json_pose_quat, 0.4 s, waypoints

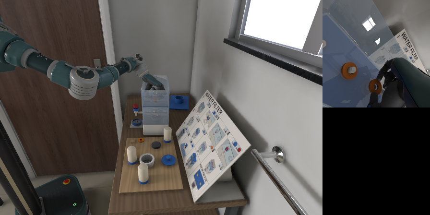R 626 -350 200, -21 -25 -95, 76 -65 0, 16, tips 17 25 107, 17 68 108, 6 44 67, -10 42 60, -21 40 55. Base. Camera 138 -1043 628, 53 70 -49, 80 -60 0
{"arm": {"position": [0.626, -0.350, 0.200], "rotation": [0.070, 0.896, 0.413, -0.149], "gripper": 0.016, "thumb": [0.017, 0.025, 0.107], "index": [0.017, 0.068, 0.108], "middle": [0.006, 0.044, 0.067], "ring": [-0.010, 0.042, 0.060], "little": [-0.021, 0.040, 0.055]}, "base": [0.000, 0.000, 0.000]}

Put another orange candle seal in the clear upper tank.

{"arm": {"position": [0.625, -0.352, 0.200], "rotation": [0.074, 0.895, 0.412, -0.154], "gripper": 0.012, "thumb": [0.017, 0.026, 0.105], "index": [0.018, 0.064, 0.107]}}
